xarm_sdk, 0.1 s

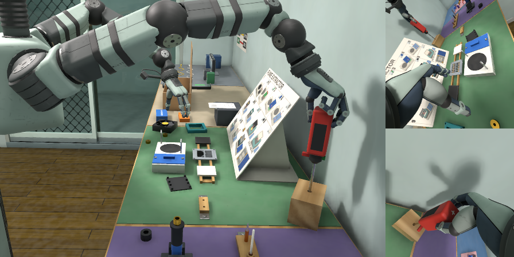R 602 -537 259, 1 0 -100, 52 -86 1, 35, tips 13 13 105, 21 61 105, 4 61 105, -8 36 46. L 527 11 126, 0 -1 -100, -20 98 -1, 81, tips 13 11 103, 20 -89 104, 5 -89 105, -9 -34 55. Base. Camera -9 -966 495, 49 79 -36, 85 -52 3
right.set_servo_cartesian([601.9, -537.1, 258.6, 179.6, -0.4, 31.2])
right.set_gripper_position(372)
right.move_thumb(13.4, 13.0, 104.7)
right.move_index(21.5, 60.7, 105.3)
right.move_middle(4.2, 61.1, 105.0)
right.move_ring(-8.4, 36.0, 46.4)
left.set_servo_cartesian([527.0, 10.7, 125.7, -179.7, -0.1, -168.5])
left.set_gripper_position(850)
left.move_thumb(12.6, 10.6, 103.1)
left.move_index(19.8, -89.1, 104.3)
left.move_middle(5.5, -89.5, 104.8)
left.move_ring(-8.5, -33.6, 55.4)
base.move(0.0, 0.0, 0.0)

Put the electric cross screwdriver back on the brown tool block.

right.set_servo_cartesian([601.9, -536.8, 259.9, 179.6, -0.5, 31.2])
right.set_gripper_position(214)
right.move_thumb(17.5, 57.9, 85.7)
right.move_index(18.2, 38.8, 98.1)
right.move_middle(4.0, 40.0, 95.9)
left.set_servo_cartesian([526.7, 10.8, 125.9, -179.7, -0.1, -168.5])
left.move_index(19.7, -89.1, 104.3)
left.move_ring(-8.6, -33.6, 55.5)
